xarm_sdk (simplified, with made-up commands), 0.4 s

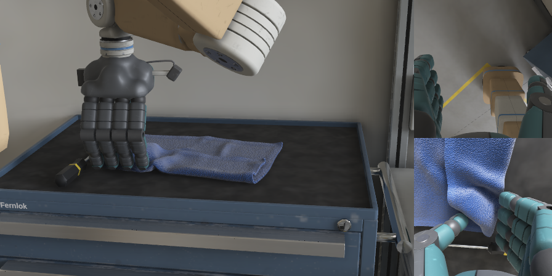R 370 -495 38, -2 1 -100, -74 67 2, 52, tips 0 -41 180, 43 37 184, 14 37 184, -14 37 184, -43 37 184. L 652 241 98, 0 0 -100, 0 -100 0, 156, tips 0 97 180, 43 -93 183, 14 -93 183, -14 -93 183, -43 -93 183. Camera -586 -41 407, 79 -53 -32, -57 -82 -3
right.set_servo_cartesian([369.8, -495.4, 37.7, 179.0, -0.4, -132.3])
right.set_gripper_position(283)
right.move_thumb(0.0, -40.7, 180.3)
right.move_index(42.7, 37.2, 183.9)
right.move_middle(14.2, 37.2, 183.9)
right.move_ring(-14.2, 37.2, 183.9)
right.move_little(-42.7, 37.2, 183.9)
left.set_servo_cartesian([652.1, 241.5, 97.8, -179.9, 0.1, 0.0])
left.set_gripper_position(850)
left.move_thumb(0.0, 96.6, 180.2)
left.move_index(42.7, -93.4, 183.4)
left.move_middle(14.2, -93.4, 183.4)
left.move_ring(-14.2, -93.4, 183.4)
left.move_little(-42.7, -93.4, 183.4)

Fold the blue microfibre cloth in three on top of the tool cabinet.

right.set_servo_cartesian([365.8, -491.8, 38.4, 179.0, -0.4, -132.3])
right.set_gripper_position(200)
right.move_thumb(0.0, -33.4, 180.3)
right.move_index(42.7, 27.3, 183.8)
right.move_middle(14.2, 27.3, 183.8)
right.move_ring(-14.2, 27.3, 183.8)
right.move_little(-42.7, 27.3, 183.8)
left.set_servo_cartesian([651.9, 241.4, 97.9, -179.8, 0.1, 0.0])
